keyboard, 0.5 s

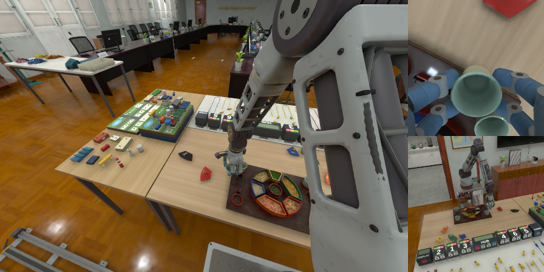R 136 585 397, 0 100 0, -24 0 97, 35, tips 19 -25 146, 18 26 146, -18 24 146, -18 -24 145. Base. Head 15 42. Camera 674, 0 67 74, 100 0 0

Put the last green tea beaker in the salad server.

> d15 f2 s112 x15 thumb 0 -2 1 index 0 2 1 middle 0 2 1 ring 0 -3 1
